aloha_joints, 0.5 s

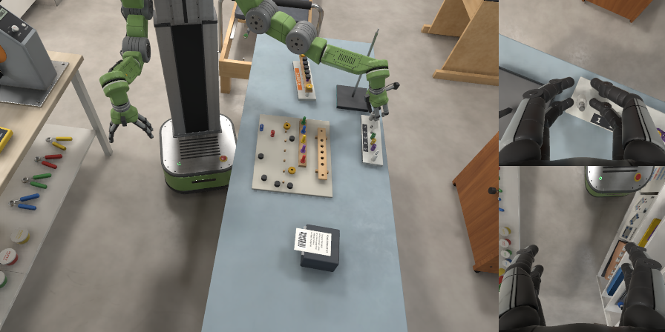R joints 11 -30 71 72 119 149 18, 423 -263 62, 0 0 -100, 0 100 0, 126, tips 18 -74 147, 18 74 147, -18 74 147, -18 -74 147. L joints 51 41 26 25 139 92 -75, 443 743 55, -2 34 -94, 100 5 0, 23, tips 18 20 146, 18 -19 147, -18 -21 146, -18 21 147. Torso joints 689. Base. Camera 1382 -35 1143, -56 15 -82, 18 98 5
[0.898, 0.720, 0.455, 0.434, 2.426, 1.610, -1.302, 0.19, 0.018, 0.020, 0.146, 0.018, -0.019, 0.147, -0.018, -0.021, 0.146, -0.018, 0.021, 0.147, 0.194, -0.529, 1.243, 1.262, 2.077, 2.602, 0.313, 1.00, 0.018, -0.074, 0.147, 0.018, 0.074, 0.147, -0.018, 0.074, 0.147, -0.018, -0.074, 0.147, 0.689, 0.000, 0.000, 0.000]

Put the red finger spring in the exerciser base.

[0.886, 0.641, 0.609, 0.470, 2.365, 1.754, -1.378, 0.19, 0.018, 0.019, 0.146, 0.018, -0.017, 0.146, -0.018, -0.018, 0.145, -0.018, 0.018, 0.146, 0.195, -0.530, 1.243, 1.263, 2.078, 2.602, 0.312, 1.00, 0.018, -0.074, 0.147, 0.018, 0.074, 0.147, -0.018, 0.074, 0.147, -0.018, -0.074, 0.147, 0.689, 0.000, 0.000, 0.000]
